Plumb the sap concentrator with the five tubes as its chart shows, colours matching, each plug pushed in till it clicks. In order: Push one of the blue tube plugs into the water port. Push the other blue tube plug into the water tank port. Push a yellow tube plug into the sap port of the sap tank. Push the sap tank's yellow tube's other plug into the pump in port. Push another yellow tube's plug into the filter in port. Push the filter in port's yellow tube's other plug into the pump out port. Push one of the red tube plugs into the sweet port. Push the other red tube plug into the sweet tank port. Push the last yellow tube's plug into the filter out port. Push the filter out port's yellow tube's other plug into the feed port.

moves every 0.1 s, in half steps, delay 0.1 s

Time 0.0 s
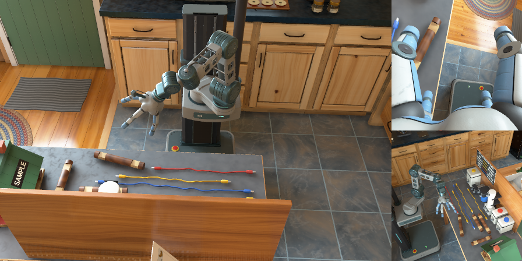C547 R444802554442581508547526584160t500407658i593500658m500593658r407500658e533733591

hold
R500496500
R500484500e500484500
R500466500e500466500
R500452500e500456500
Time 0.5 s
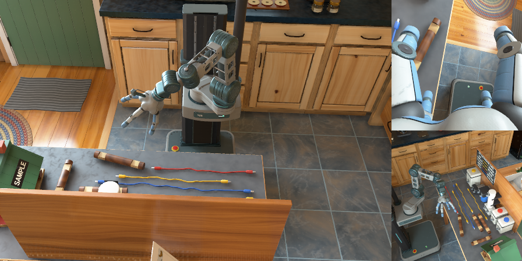C547 R444799554442581508547526584160t500407658i593500658m500593658r407500658e533730591

R500448500e502456501
R500450500e500456500
R500454500e500456500
R498458499e500456500
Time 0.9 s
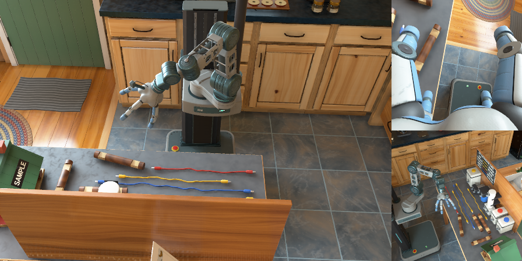C547 R444788554442581508547526584160t500407658i593500658m500593658r407500658e534721592

R500458500e500456500
R500458500e500456500
R500464500e500456500
R500476500e498464499
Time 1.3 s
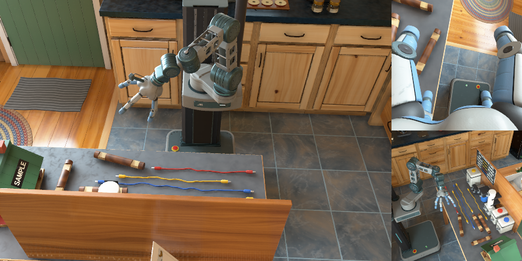C547 R444779554442581508547526584160t500407658i593500658m500593658r407500658e534711591

hold
hold
R500500500
hold
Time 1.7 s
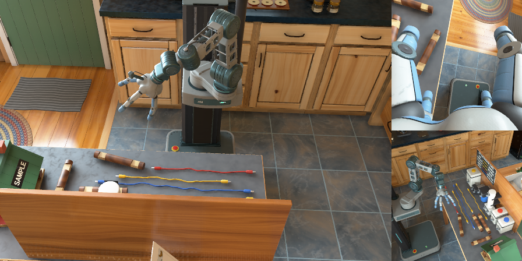C547 R444778554442581508547526584160t500407658i593500658m500593658r407500658e533709591

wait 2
R501500498503498499500
R501500492503492497500
R504502486506486496500
R506502481510482498500
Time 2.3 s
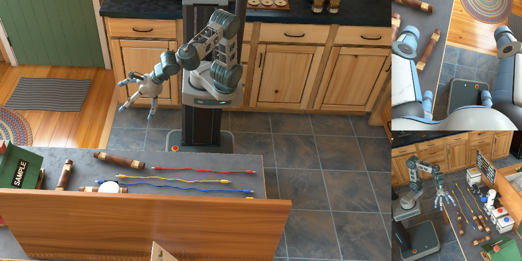C547 R444779552443582507543523587160t500407658i593500658m500593658r407500658e533709591

R507502475513476495500
R508502471516468494500
R510502467518462493500e486496498
R513502464521458492500e481496498
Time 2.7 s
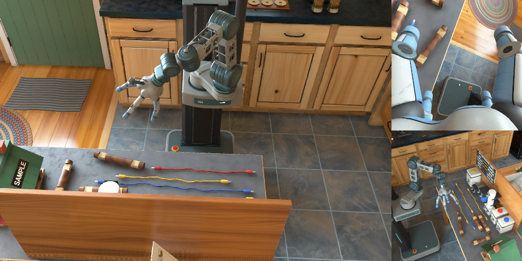C547 R446779547444583504527513595160t500407658i593500658m500593658r407500658e531709590

R510504461523454492500e479498498
R512506462524448491500e479498498
R515504461526442490500e476498500
R515504461528436490500e473498501
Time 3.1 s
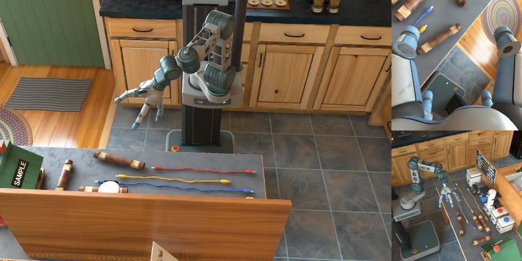C547 R449780539449586500491495599160t500407658i593500658m500593658r407500658e527709589

R517504461529432493500e472500505
R520502463529428493500e468500508
R520502465529426493500e465500511
R520504469529422493500e462498512
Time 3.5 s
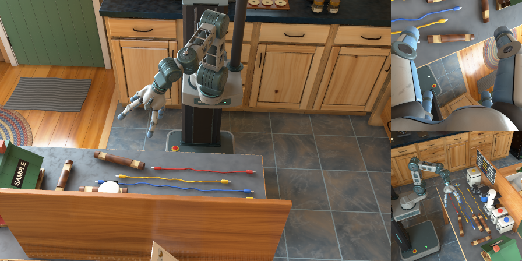C547 R453781531455589495444476579160t500407658i593500658m500593658r407500658e520709590

R520502474529418493500e460500517
R522500479530416496500e458500521
R523502488529414497500e454500526
R523502492527412499500e454500530
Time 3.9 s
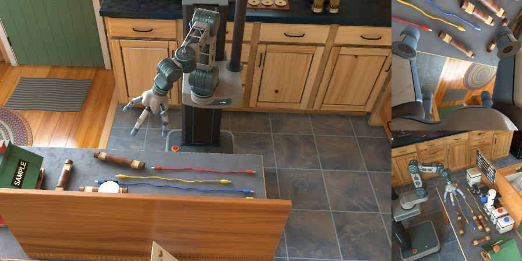C547 R457781526462592490410466526160t500407658i593500658m500593658r407500658e511708594

R523500497527410499500e453502532
R525498498524410500500e453502534
R528494495521410502500e452502536
R534490493515410505500e454502537
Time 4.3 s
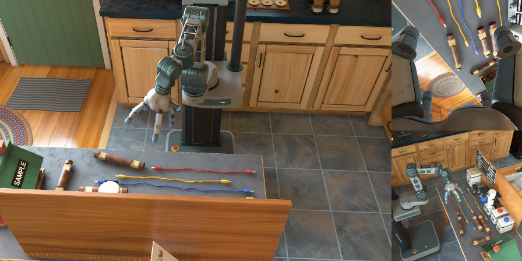C547 R464781524471594484419467452160t500407658i593500658m500593658r407500658e502709601

R540488489510412507500e456502536
R545484487508414508500e459502535
R549482487505416509500e460502533
R550480489502420510500e462504532
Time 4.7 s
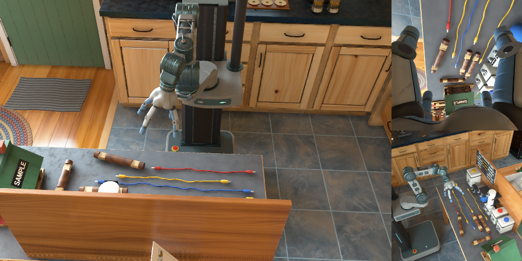C547 R473778522478594474466467412160t500407658i593500658m500593658r407500658e493709609

R551480494500424511500e462504532
R551480498500428511500e465502531
R550482504498432510500e468502530
R547482507498438510500e468502528
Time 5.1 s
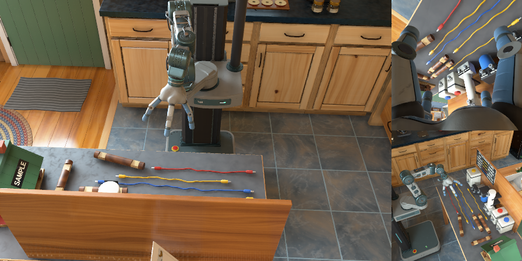C547 R483774521486593465513467407160t500407658i593500658m500593658r407500658e486710615

R544484510498444510500e472502525
R541486511496450509500e475502522
R536488511497456507500e479502519
R531488513498462506500e482500516
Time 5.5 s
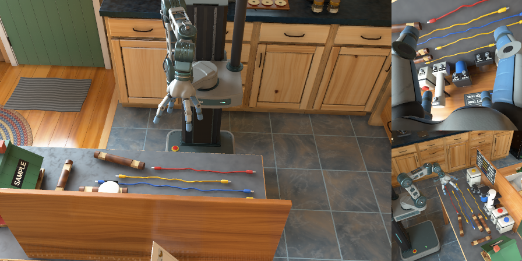C547 R492771523494591459551467421160t500407658i593500658m500593658r407500658e480710620

R526490511498468506500e486500513
R522492510498476506500e487500510
R515496506498484504500
R509496504499490502500
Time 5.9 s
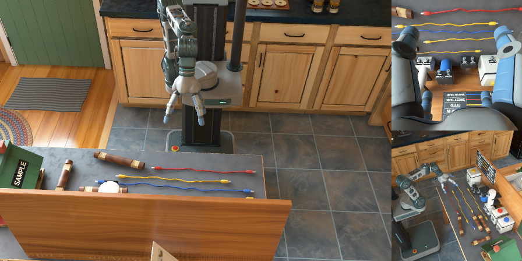C547 R498769525499590456569469435160t500407658i593500658m500593658r407500658e478710622

hold
R502500501
hold
hold
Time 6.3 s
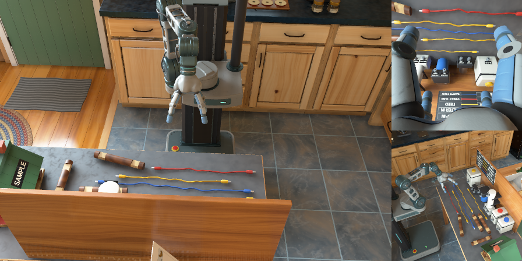C547 R498769525500590456571469436160t500407658i593500658m500593658r407500658e477711622

R499500497501500498500t500502500i498500500m500498500r502500500
Rt500512500i488500500m500488500r512500500
hold
Rt500511499i489500499m500489499r511500499
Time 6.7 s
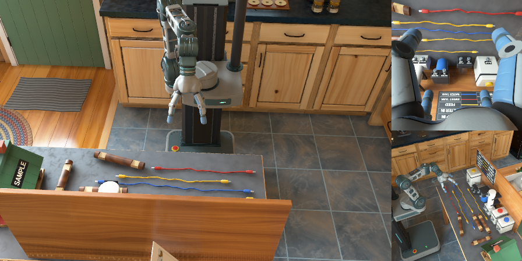C547 R498769525500590456571469436148t500417658i584500658m500584658r416500658e478710622

Rt500511499i490500499m500490499r510500499
Rt500512500i489500500m500489500r511500500
Rt500513500i488500500m500488500r512500500
Rt500513500i488500500m500488500r512500500
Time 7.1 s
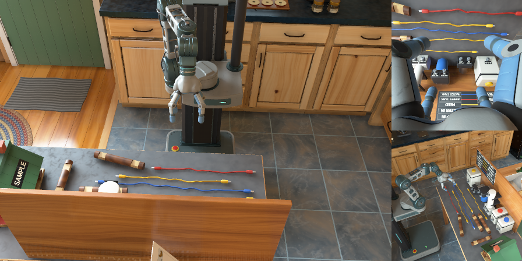C547 R498769525500590456571469436121t500432657i571500658m500571658r429500658e478710622

Rt500512500i488500500m500488500r512500500
Rt500512500i488500500m500488500r512500500 B500500498
Rt500512500i488500500m500488500r512500500 B500500492
Rt500512500i488500500m500488500r512500500 B500500483
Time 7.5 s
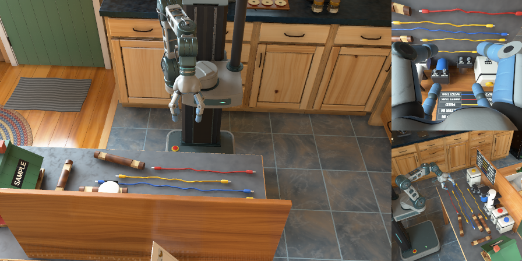C547 R497769525500590456570469436090t500448657i557500658m500557658r443500658e478710622

Rt500512500i488500500m500488500r512500500 B500500472
R498500499t500512500i488500500m500488500r512500500 B500500463
Rt500512500i488500500m500488500r512500500 B500500455
Rt500510500i488500500m500488500r512500500 B500500448
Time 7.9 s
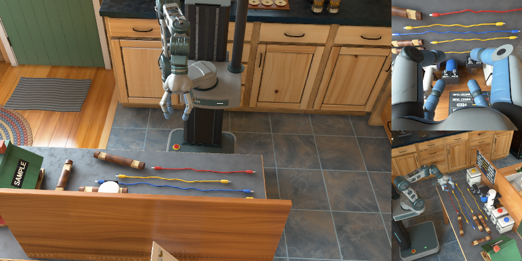C547 R484769528495590457563469429060t500463657i542500658m500542658r458500658e475710626

Rt500505500i488500500m500488500r512500500 B500500441
R497498501t500503500i494500500m500494500r505500500 B500500435
Rt500501500i499500500m500499500 B500500430
Rt500506499i494500498m500493498r507500498 B500500426
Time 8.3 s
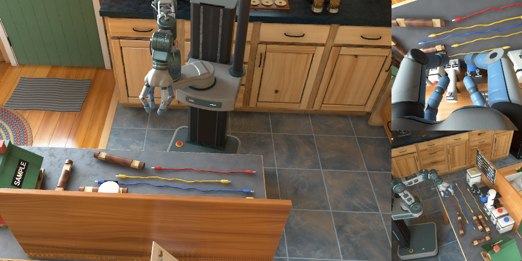C547 R461769536487590458548469418045t500469657i533500658m500533658r467500658e472710635

Rt500501500i498500500m500498500r503500500 B500500423
Rt500503499i493500498m500493498r507500498 B500500421
Rt500498501i501500501m500501501r499500501 B500500420
B500500421
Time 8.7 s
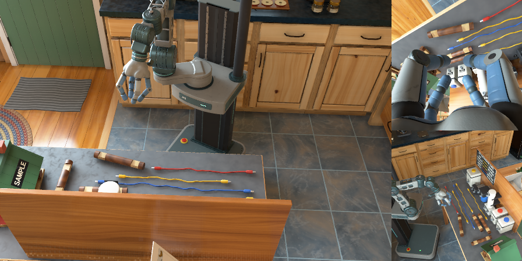C547 R436769553477590463526469409037t500472657i528500657m500528657r472500657e470710646

B500500423
Rt500499500i501500500 B500500425
Rr499500500 B500500429
B500500434
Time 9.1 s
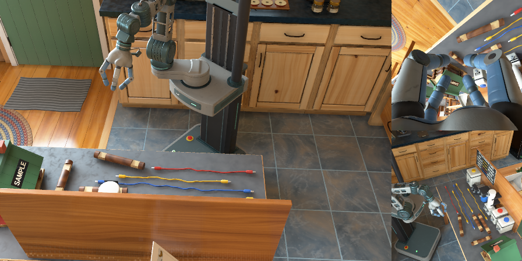C547 R416769574469590469505469405041t500470658i530500657m500530658r470500658e471710657

B500500440
B500500447
B500500455
R501500498 B500500464
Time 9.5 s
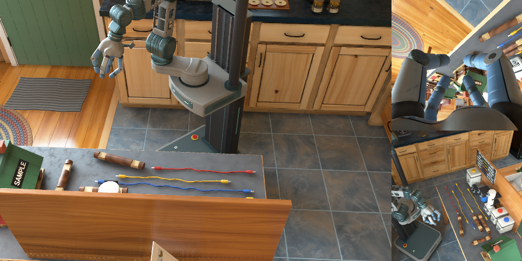C547 R405769591465590474489469406041t500470658i530500657m500530658r469500658e473710664

B500500472
B500500481
R501500498 B500500491
B504500498
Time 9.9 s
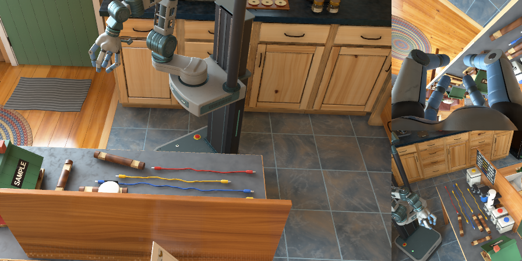C547 R402769598463590477483469407041t500470658i530500657m500530658r469500658e474710667

B513500501
B526500501
B538500501
B548500501
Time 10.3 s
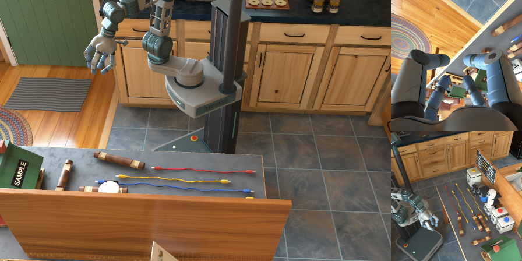C547 R393769592463590476483469407041t500470658i530500657m500530658r469500658e465710661

B555500501
B560500501
B562500501
B560500501
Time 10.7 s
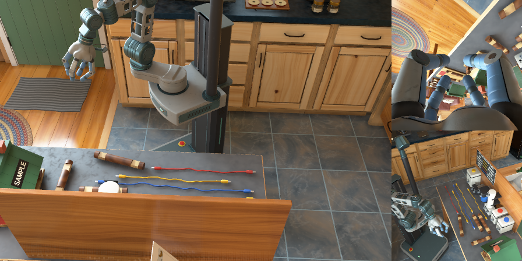C547 R371769578463590477483469406041t500470658i530500657m500530658r469500658e443710647

B556500500
B549500500
R502500501 B540500500
B529500501
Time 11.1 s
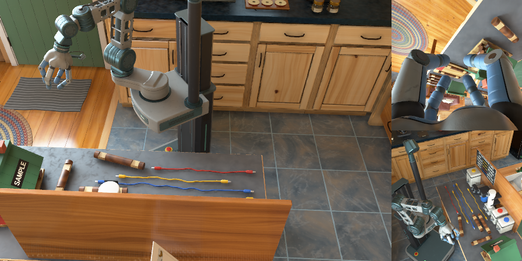C547 R352769566463590477483469406041t500470658i530500657m500530658r469500658e424710635

B516500500
B505500502
B500500508
B499500517
